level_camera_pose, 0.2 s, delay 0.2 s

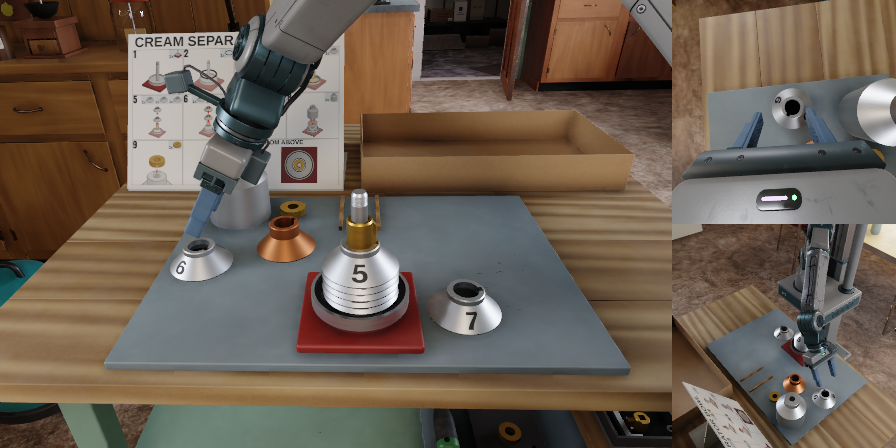R -181 292 547, -49 87 2, 6 1 100, 62. Base. Camera 393, -1 50 87, 100 3 0
R455573387451587502506501600062 B500500500

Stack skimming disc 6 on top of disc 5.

R450580390450587505509500600062
